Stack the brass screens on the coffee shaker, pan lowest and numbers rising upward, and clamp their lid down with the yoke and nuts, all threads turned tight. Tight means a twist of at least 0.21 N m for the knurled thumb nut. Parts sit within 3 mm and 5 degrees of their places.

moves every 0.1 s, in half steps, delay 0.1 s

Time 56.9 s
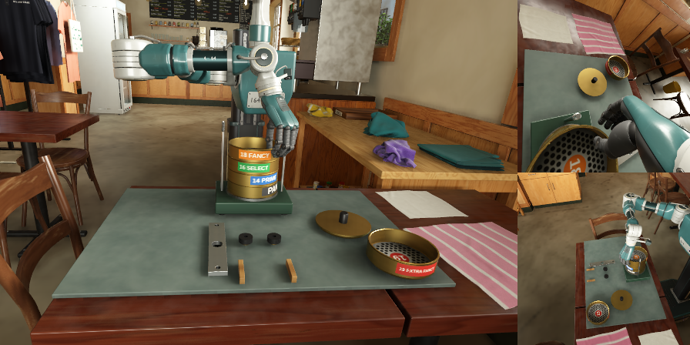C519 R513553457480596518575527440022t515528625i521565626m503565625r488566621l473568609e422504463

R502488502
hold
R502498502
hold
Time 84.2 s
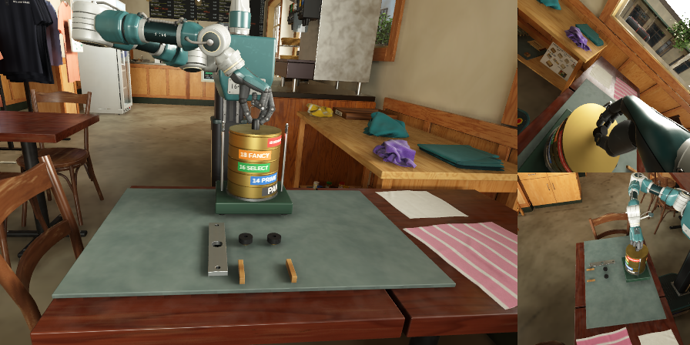C519 R499538470504600500599496511013t515534624i523559625m505564625r490543556l478541551e393485477

Ri500502500m500502500
Rt500498500i500502500m500502500
Rt500498500i500503500m500502500
Rt500494500i500507500m500505500r500499501l500499501
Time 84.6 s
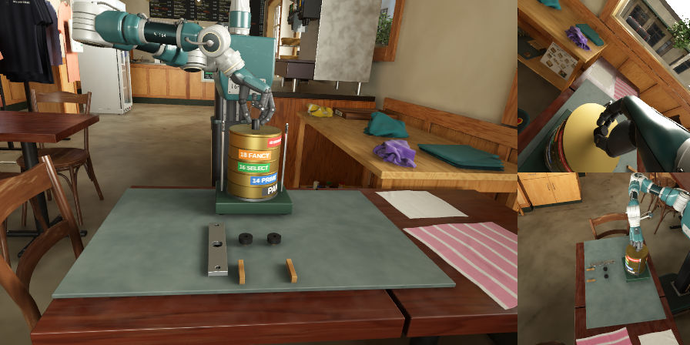C519 R499538470504600500599496511018t515531624i524561626m505567626r490543556l478541551e393485477

Rt500490500i500511500m500508500r500499502l501498503
Ri500509500m501506500r500498506l500498505
Rm501502500r500499504
Rr500498506
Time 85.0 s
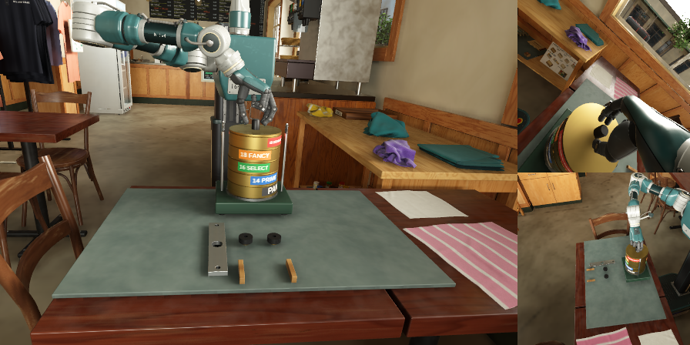C519 R499538470504600500599496511035t515522624i524571626m506573626r490541560l478539555e393485477

Rr500499505l501500502
hold
Rl501500502
Rr500500501l500500502
hold
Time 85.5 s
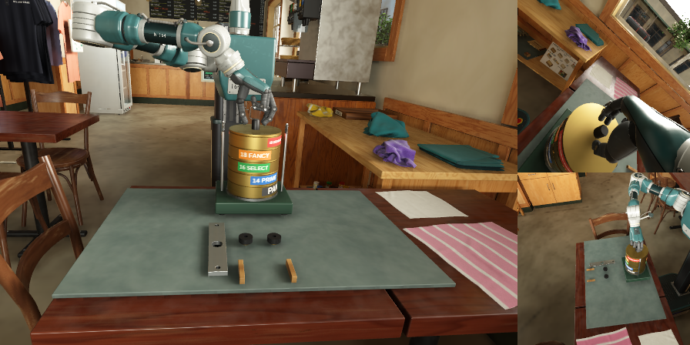C519 R499538470504600500599496511036t515521624i524572625m506573626r490540566l479539558e393485477

hold
R502488504l500500501
R502478504
R502476502
R502480502
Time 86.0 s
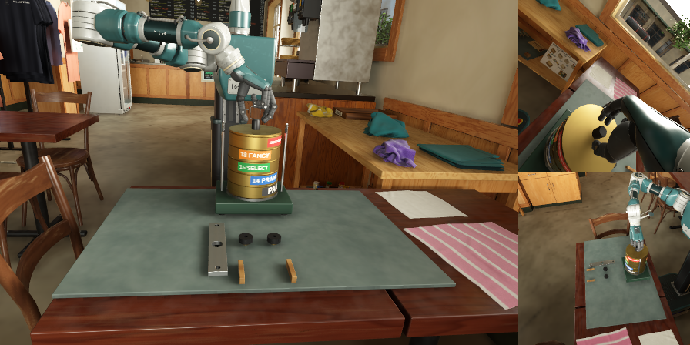C519 R499536470504600500599496511036t515521624i524572625m506573626r490540566l479539559e393485477

R502488502
hold
R502498502
hold
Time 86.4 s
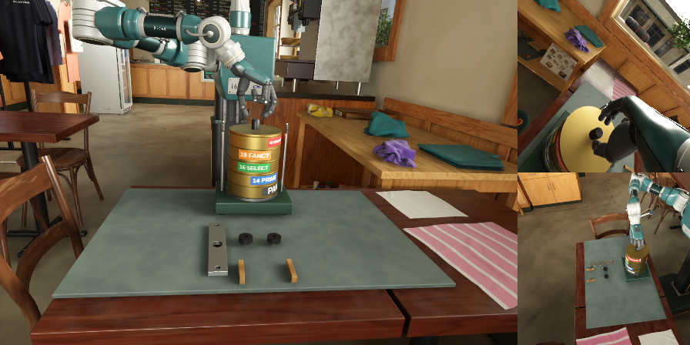C519 R499533470504600500599496511036t515521624i524572625m506573626r490540566l479539560e393484477

hold
Rt500496501i500505501m500496498
Rt499486502i497516502m499483487
Rt500475501i496524501m499473469
Rt500472498i495527497m500476459
Rt501480497i494518496m501488466
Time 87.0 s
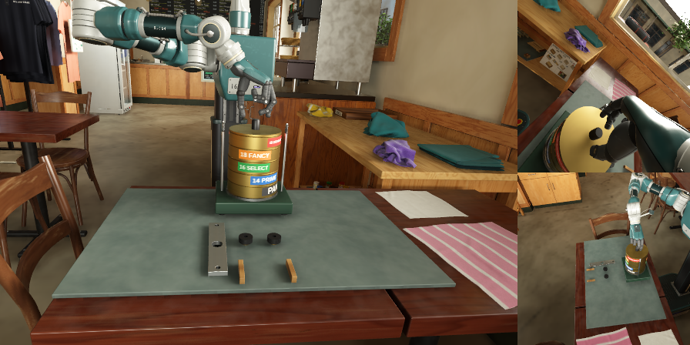C519 R499533470504600500599496511048t515508626i522587628m505555612r490540566l479539560e393484477

hold
Rt500496499m500499493
Rm500500495
hold
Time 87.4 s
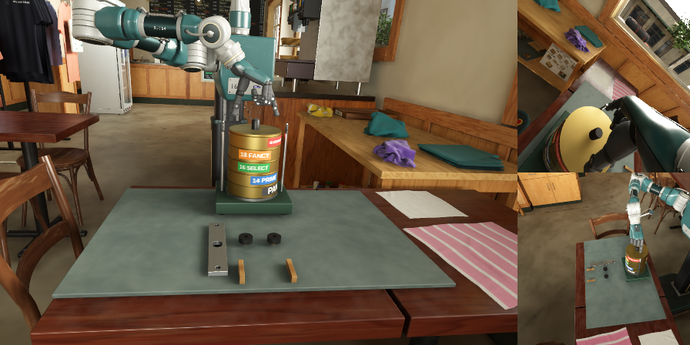C519 R499533470504600500599496511071t515489623i516605624m506543578r490540566l479539560e393484477

hold
hold
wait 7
R502490504
R502482504
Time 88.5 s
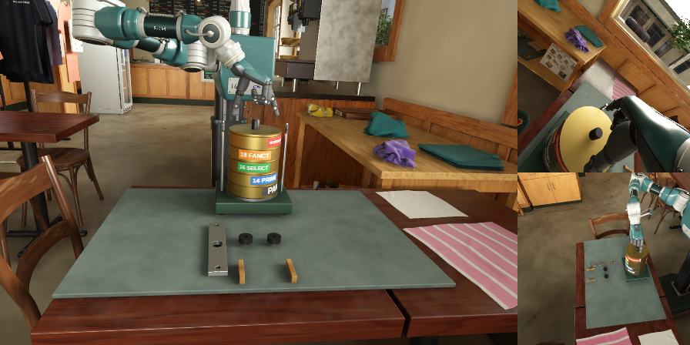C519 R499533470504600500599496511072t515488623i516605624m506543574r490540566l479539560e393484477

R502484504
hold
hold
hold
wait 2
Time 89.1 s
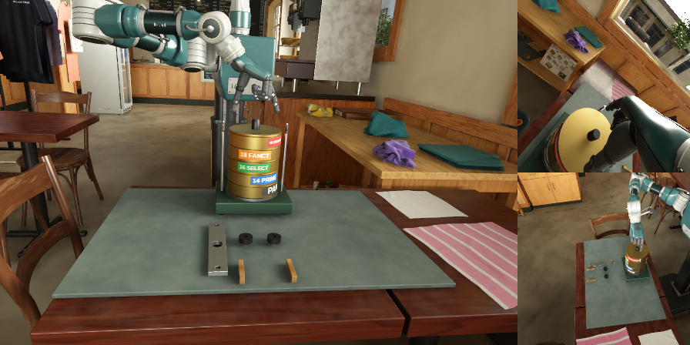C519 R499531470504600500599496511072t515488623i516605624m506543574r490540566l479539560e393483477

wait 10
R497502480t500501500i499494501
R489506456500500502500t500507501i499487501e498506500
R484514434t500512501i500483496e500510498
R480518417t500514500i500486492e504516494
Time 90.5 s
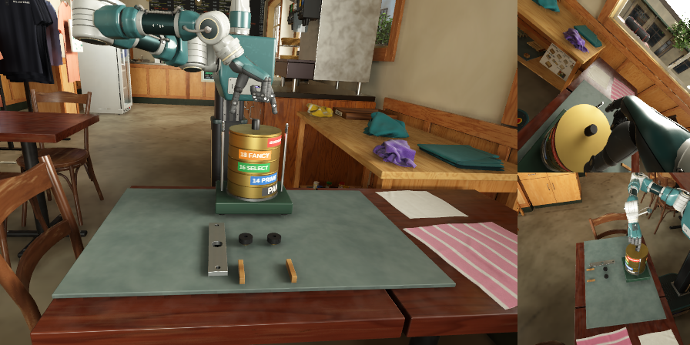C519 R498532465503600500599497511066t515490623i515599625m506543574r490540566l479539560e393484477

R478526409500498502500t500513495i501487484
R478532409t500512488i500496492
R478540411t500511484i500496492
R478546413498500502500t501507495i500498499
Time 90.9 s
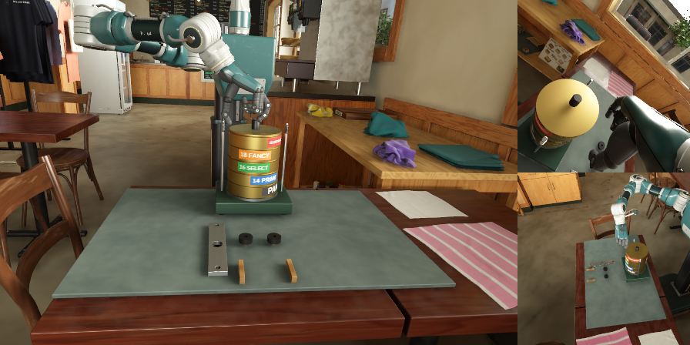C519 R493537446503600501599497512039t516508620i516580611m506543574r490540566l479539560e395488475

R480550417t500505502i501492496m500500498r500500498l500500498e524522483
R482554420498498502500t500501497i500500499m500501500r499500500l501500500
R480556419t499502497i500499500m500500499
R480558421500500502500t500499494i500503500m500500501r500500501l500500501
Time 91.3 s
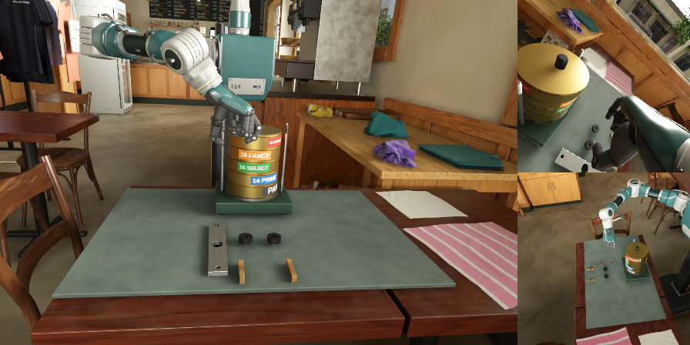C519 R488548427502600501599498513029t516516614i516575608m506544573r490540565l479539559e400494471

R482554426498500504500
R484548432t500499498
R487536448e542522481
R493524466e534512485
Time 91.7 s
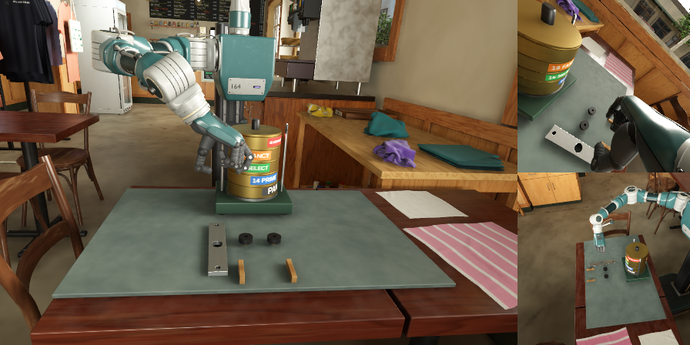C519 R484560410500600501599500513031t516515608i516578608m506543574r490540566l478539560e409501466

R498510484
hold
R500498504
hold
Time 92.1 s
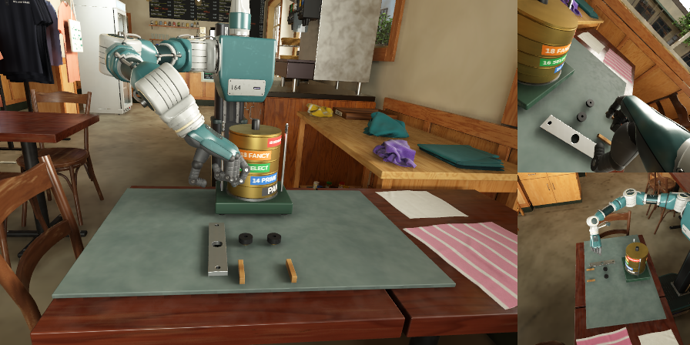C519 R482564405500600500599500513031t516515608i516578608m506543574r490540566l478539560e413503465

hold
hold
R502502502
R502514502e506518498
R502528504e506534498
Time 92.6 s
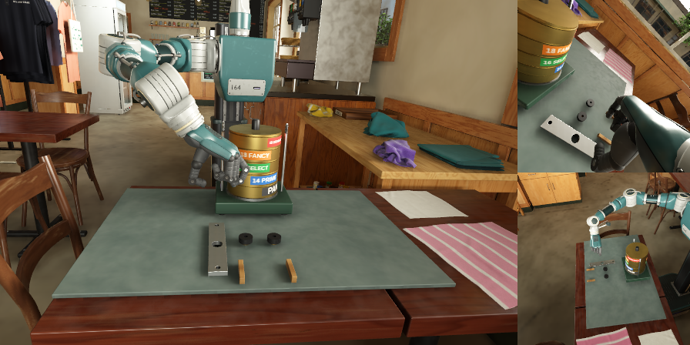C519 R482565405500600500599500513031t516515608i516578608m506543574r490540566l478539560e413504465

R502530504e504528498
R502532502e504530498
R502538502e504542498
R500542504e504546498
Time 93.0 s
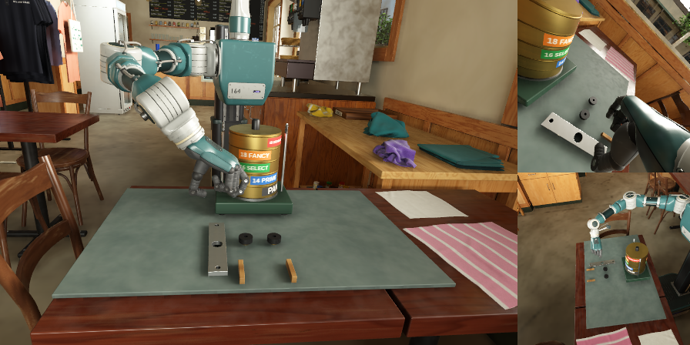C519 R482571405500600500599500513031t516515608i516578608m506543574r490540566l478539560e413509465

R500530502e504534498
R500530502e504536498
R502530504e504538498
R500526504e504528498
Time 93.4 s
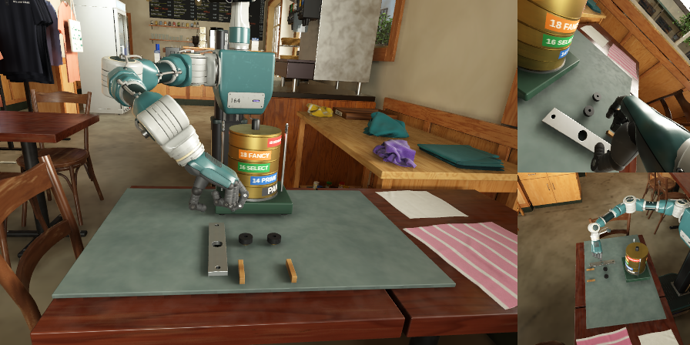C519 R482579405500600500599500513031t516515608i516578608m506543574r490540566l478539560e413517465

R502514502e504518498
R502522502e504528498
R502530504e504536498
R500526504e504530498
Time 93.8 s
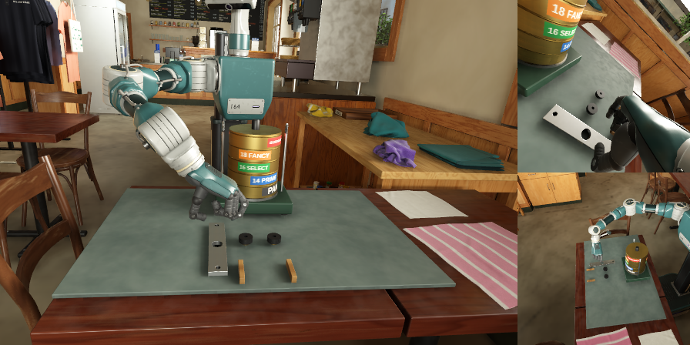C519 R482584405500600500599500513031t516515608i516578608m506543574r490540566l478539560e413522465

R500514502e504518496
R502510502e504522496
Re504518496
Re504506498
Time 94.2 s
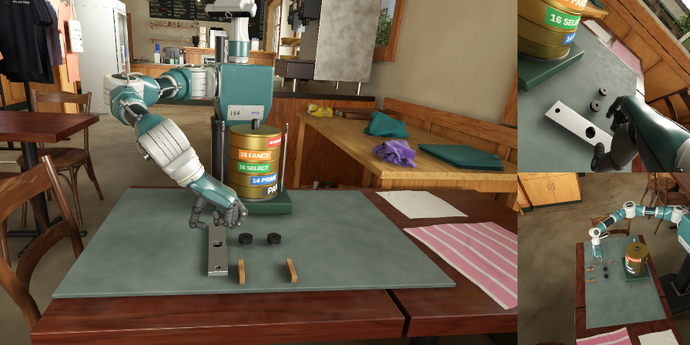C519 R482589405500600500599500513031t516515608i516578608m506543574r490540566l478539560e413527465

hold
R500502504
hold
R500506502
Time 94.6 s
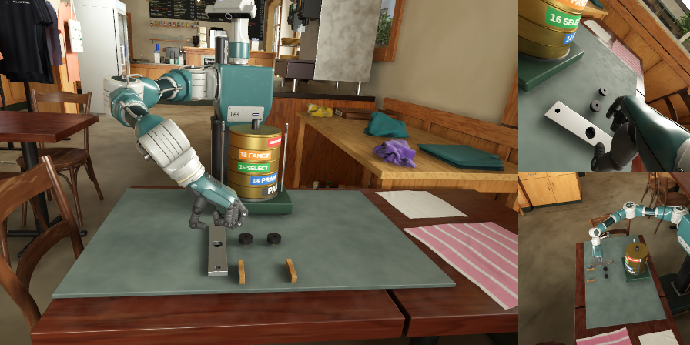C519 R482589405500600500599500513031t516515608i516578608m506543574r490540566l478539560e413528465

R500524502
R500540500
R500544500
R500540500
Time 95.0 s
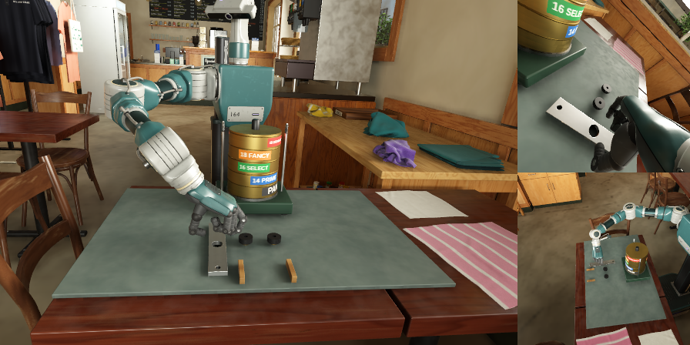C519 R482594405500600500599500513031t516515608i516578608m506543574r490540566l478539560e414530465

R500534502
R500526504
R502512502
R500504502
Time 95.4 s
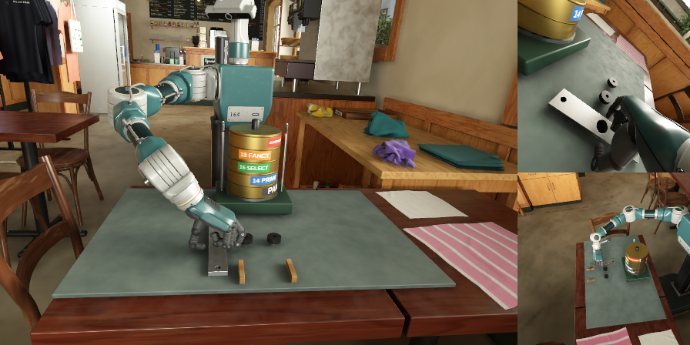C519 R482601405500600500599500513031t516515608i516578608m506543574r490540566l478539560e415535465

Ri499501500
hold
Rt500504499i500496500
Rt501505499i501495500
hold
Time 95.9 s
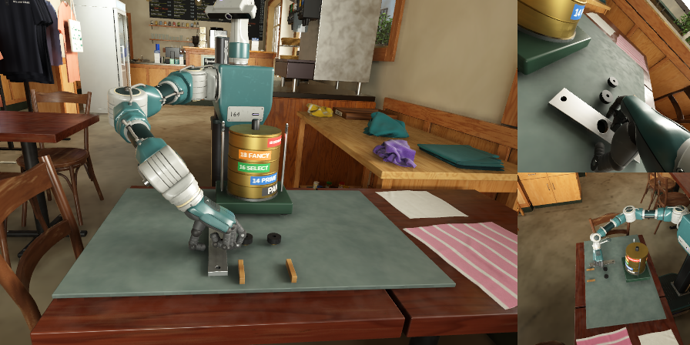C519 R482602405500600500599500513031t516516607i516578608m506543574r490540566l478539560e416535465

Rt501505499i501495500
R500502504i500495501
Ri500495500
Rt500498500i500499500
